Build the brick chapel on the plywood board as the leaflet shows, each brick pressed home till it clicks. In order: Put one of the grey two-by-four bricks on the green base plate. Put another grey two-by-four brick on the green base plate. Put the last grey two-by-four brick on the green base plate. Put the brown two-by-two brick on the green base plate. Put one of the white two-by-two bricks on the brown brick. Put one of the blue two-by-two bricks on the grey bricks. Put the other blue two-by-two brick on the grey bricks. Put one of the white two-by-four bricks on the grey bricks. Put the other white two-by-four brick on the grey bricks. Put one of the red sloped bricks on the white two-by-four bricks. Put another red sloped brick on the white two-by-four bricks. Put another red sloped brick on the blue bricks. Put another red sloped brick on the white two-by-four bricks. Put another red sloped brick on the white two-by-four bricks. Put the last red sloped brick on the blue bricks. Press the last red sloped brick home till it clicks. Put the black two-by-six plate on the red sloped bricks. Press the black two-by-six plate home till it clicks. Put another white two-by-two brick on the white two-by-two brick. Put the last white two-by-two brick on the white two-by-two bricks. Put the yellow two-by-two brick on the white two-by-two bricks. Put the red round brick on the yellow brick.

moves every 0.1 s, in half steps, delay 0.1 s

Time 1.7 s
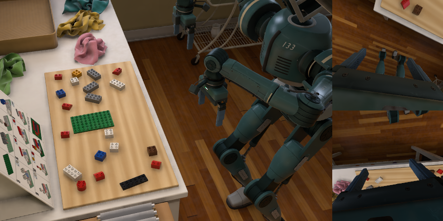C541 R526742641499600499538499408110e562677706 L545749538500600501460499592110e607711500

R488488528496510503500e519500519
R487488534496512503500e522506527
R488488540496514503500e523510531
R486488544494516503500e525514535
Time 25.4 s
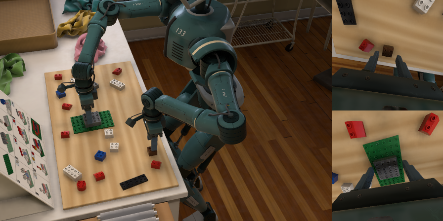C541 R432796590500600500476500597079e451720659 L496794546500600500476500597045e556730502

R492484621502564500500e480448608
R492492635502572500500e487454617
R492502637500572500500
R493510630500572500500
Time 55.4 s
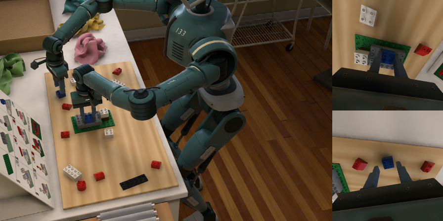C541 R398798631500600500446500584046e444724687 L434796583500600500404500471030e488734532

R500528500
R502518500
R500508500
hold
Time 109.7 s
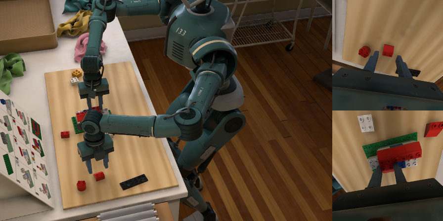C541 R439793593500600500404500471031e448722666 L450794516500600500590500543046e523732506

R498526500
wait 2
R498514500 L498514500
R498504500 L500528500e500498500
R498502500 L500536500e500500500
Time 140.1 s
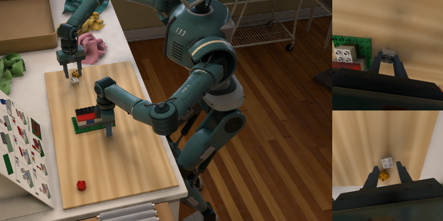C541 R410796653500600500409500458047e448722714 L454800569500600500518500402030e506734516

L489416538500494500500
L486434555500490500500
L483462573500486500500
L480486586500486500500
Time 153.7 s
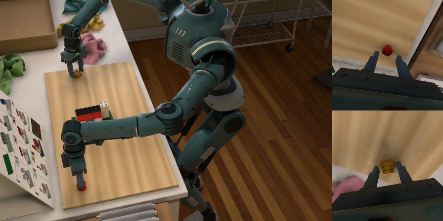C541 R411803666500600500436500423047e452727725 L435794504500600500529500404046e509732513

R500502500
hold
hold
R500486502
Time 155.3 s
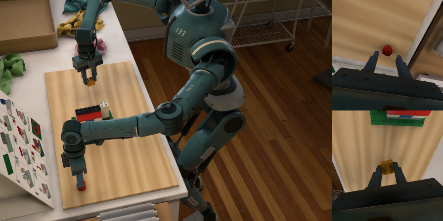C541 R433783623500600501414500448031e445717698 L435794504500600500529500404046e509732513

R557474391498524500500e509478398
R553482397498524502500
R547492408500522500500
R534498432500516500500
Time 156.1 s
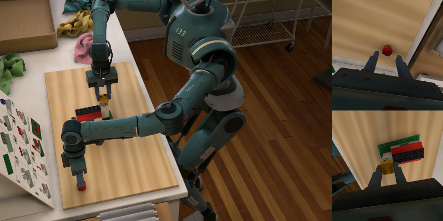C541 R449778592500600500404500471031e449713666 L435794504500600500529500404046e509732513

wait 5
R498510502
R496518501
R498520500
R500516500
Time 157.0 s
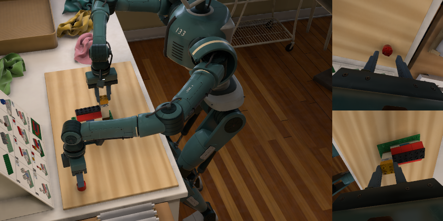C541 R448780592500600500404500471031e449714666 L435794504500600500529500404046e509732513

R498510498
R496506499
R497506496
R501506496
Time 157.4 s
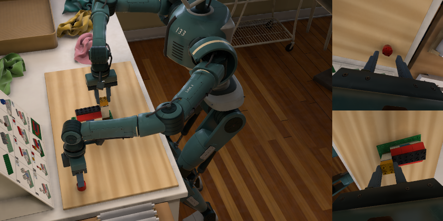C541 R448782592501600500404501471031e449715666 L435794504500600500529500404046e509732513

R504506499
R504506501
R503506506
R501506506
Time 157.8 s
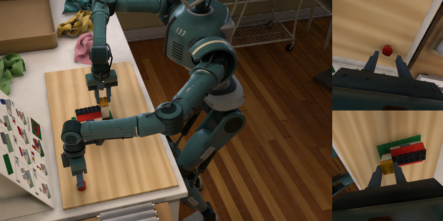C541 R448782592500600500404500471031e449715665 L435794504500600500529500404046e509732513

R499506506
R496506503
R496514501
R498522500
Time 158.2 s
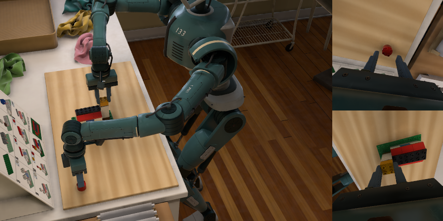C541 R448782592500600500404500471031e449715666 L435794504500600500529500404046e509732513

R500526500
R498528500
hold
hold
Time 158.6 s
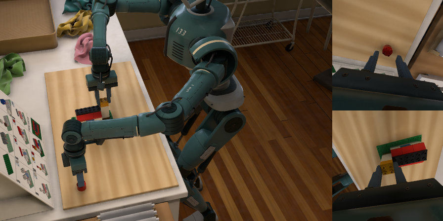C541 R448783592500600499404500471031e449716666 L436793504500600500529500404046e509732513

R498528502
hold
hold
R498516502 L500516500
R498504502 L502530502
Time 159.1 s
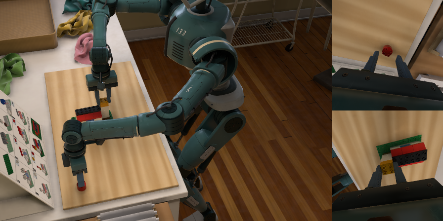C541 R448783592500600499404500471031e449716666 L436794504500600500529500404046e509732513

R498502500 L502536502
L502534502
L502528502
L500518500
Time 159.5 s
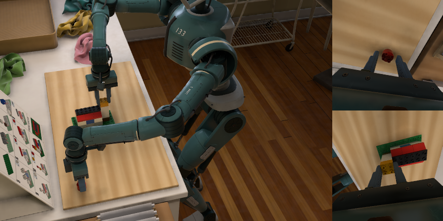C541 R448783592500600500404500471031e449716666 L436801505500600500529500404046e510735513

hold
hold
hold
R500502502500500500513 L500502500500500500471
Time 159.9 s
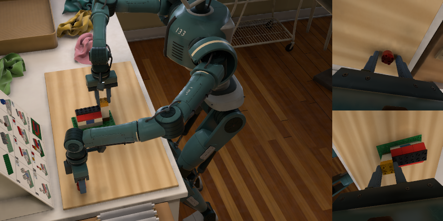C541 R448783592500600500404500471031e449716666 L436803505500600500529500404046e510736513

hold
hold
hold
hold
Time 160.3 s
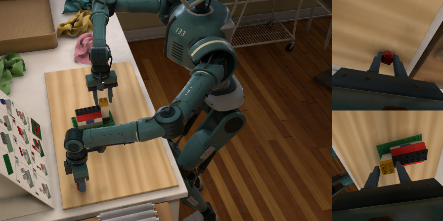C541 R448783592501600500404500471044e449716666 L436803505500600500529500404031e510736513

hold
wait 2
R500482500 L500482500
R501464506 L500464502
R504460530 L502452514
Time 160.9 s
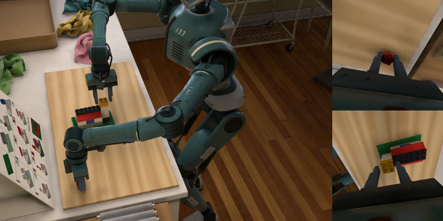C541 R448780592500600500404500471044e449715666 L436800505500600500529500404030e510735513

R510466557 L505450534500498500500
R514474593 L508452570500494500500
R520486620502500502500 L513460601502490500500
R522494634 L517466617502490500500
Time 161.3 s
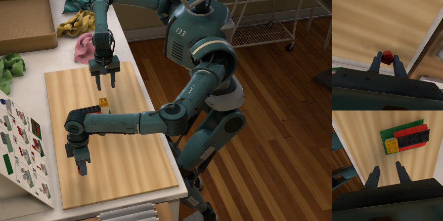C541 R451774607500600500404500471044e447710678 L438790515500600499532500405030e512731511

R522502636e507490630 L518466623500490500500e492480503
R521508630e517496627 L518466625500488500500
R522512620e524508618 L518464625502488500500
R517512590e523510590 L519464627502490500500
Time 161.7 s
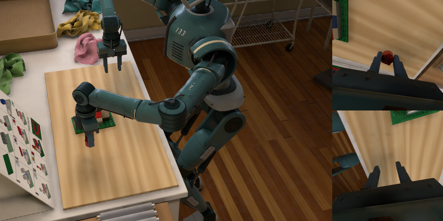C541 R456774635499600500404499471044e448708706 L442783542499600499540499408030e511727512

R510510555e518504552 L517464625502490500500
R504506526e508506525 L517466625502488498500
Re501504508 L518468625502488500500
L518480619500490500500
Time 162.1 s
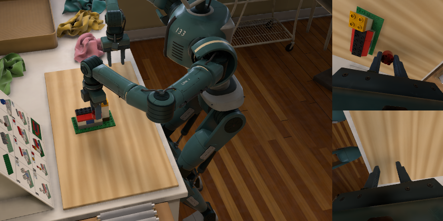C541 R458776646500600500404500471044e452710720 L445775569500600500547500412030e502724518

L516490609500490500500
L512496581502492500500
L508500551502496500500
L501500522502498500500
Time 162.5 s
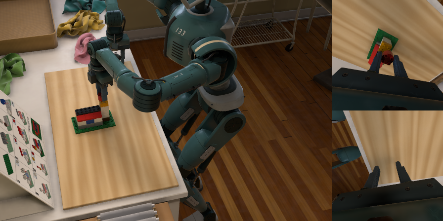C541 R458776646500600501404500471044e452710719 L448773590500600500553500415030e492721528

L499500506
L500500500
hold
L500502500
L500510502500498500500
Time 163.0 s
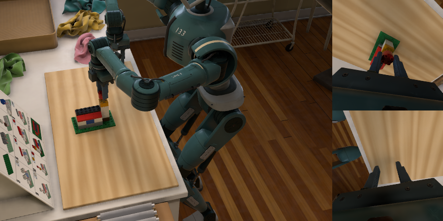C541 R458776646500600501404500471044e452710719 L449773591500600500553500415030e491722529

L503518504500496500500
L502520502
L500516500
L498510498
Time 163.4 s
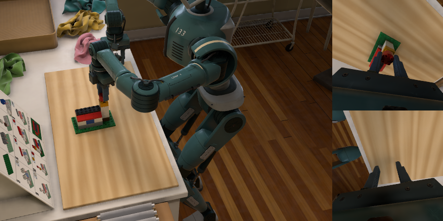C541 R458776646500600501404500471044e452710719 L449776592500600500555500416030e490723529

L496504499
L498502498
L501502496
L504502497
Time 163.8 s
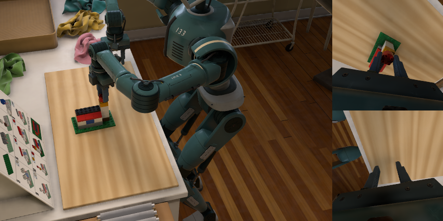C541 R458776646500600501404500471044e452710719 L449777592500600501555500416030e490724529

L504502501
L503502504
L501502506
L499502504
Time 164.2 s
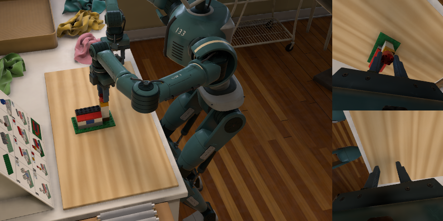C541 R458776646500600501404500471044e452710719 L449777592500600500555500416030e490724529

L496502503
L498510500
L500518498
L502522498
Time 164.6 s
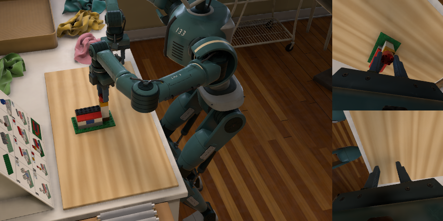C541 R458776646500600501404500471044e452710719 L449777592500600500555500416030e490724530

L500522498
L500524500
hold
hold
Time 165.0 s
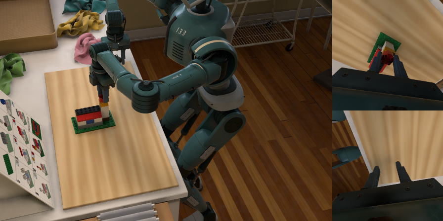C541 R458776646500600501404500471044e452710719 L449778592500600500555500416030e490724530

L500512500
L500502500500500500513
L500500500
hold
hold
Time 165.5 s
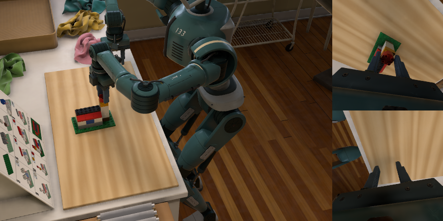C541 R458776646500600501404500471044e452710719 L449778592500600500555500416041e490724530

L500496500
L500482500
L504468497500500500537
L516458487
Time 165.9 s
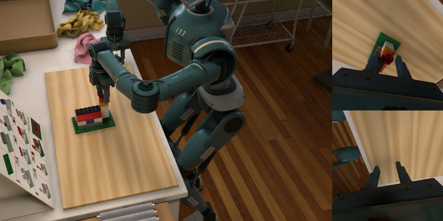C541 R458776646500600501404500471044e452710719 L449776592500600500555500416043e490723529

L537454474
L564454456
L587458443
L594460438
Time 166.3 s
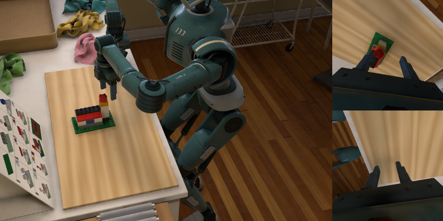C541 R458776646500600501404500471044e452710719 L457767587499600500555501416073e497719523

L586466441e585482445
L564476456e565490462
L541484474e539496480
L521492489
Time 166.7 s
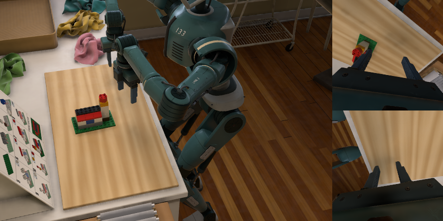C541 R458776646500600501404500471044e452710719 L473760576499600500555501416080e513717511

hold
L500500500
hold
hold
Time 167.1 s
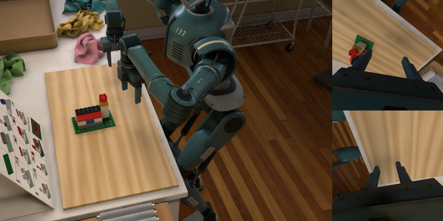C541 R458776646500600501404500471044e452710719 L477758573499600500555501416080e516716510

hold
hold
hold
hold
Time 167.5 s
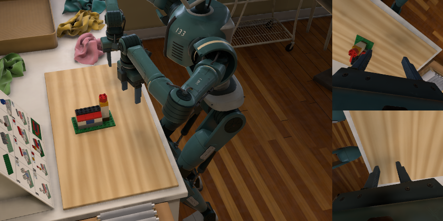C541 R458776646500600501404500471044e452710719 L477758573499600500555500416080e516716510

hold
hold
hold
hold
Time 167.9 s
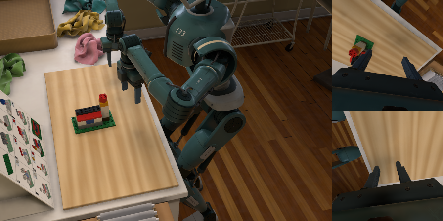C541 R458776646500600501404500471044e452710719 L477758573499600500555500416080e516716510

done
